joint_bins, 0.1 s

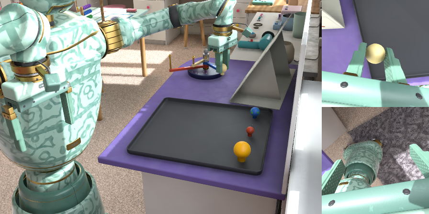R joints 141 59 -97 114 -108 128 -168, 450 -238 295, 0 0 -100, 0 -100 0, 110. L joints 119 81 -87 107 143 -132 70, 468 476 186, 2 1 -100, -9 -100 -1, 30. Torso joints 207. Base. Camera 1030 -596 671, -55 69 -47, 80 60 -5

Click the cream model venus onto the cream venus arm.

128 128 128 128 128 128 128 255 127 142 133 133 132 121 123 50 128 128 128 128
